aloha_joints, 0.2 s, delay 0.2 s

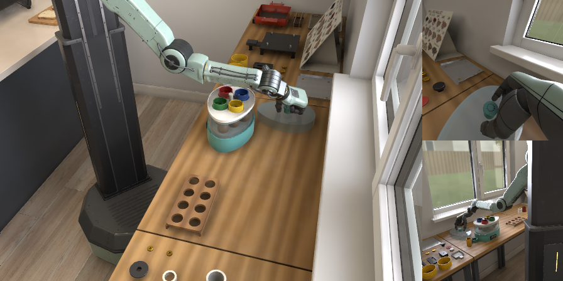R joints -40 36 52 38 -64 -25, 501 547 62, -38 19 -90, 45 89 -1, 36, tips 19 17 149, 19 93 150, 8 52 89, -13 48 79. Torso joints 727. Base. Camera 1420 -423 957, -65 42 -63, 55 83 -1
[-0.689, 0.623, 0.910, 0.660, -1.118, -0.430, 0.31, 0.019, 0.017, 0.149, 0.019, 0.093, 0.150, 0.008, 0.052, 0.089, -0.013, 0.048, 0.079, 0.727, 0.000, 0.000, 0.000]

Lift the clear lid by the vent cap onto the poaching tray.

[-0.794, 0.459, 1.229, 0.263, -1.030, 0.108, 0.26, 0.020, 0.022, 0.148, 0.020, 0.090, 0.150, 0.008, 0.052, 0.089, -0.013, 0.048, 0.080, 0.727, 0.000, 0.000, 0.000]
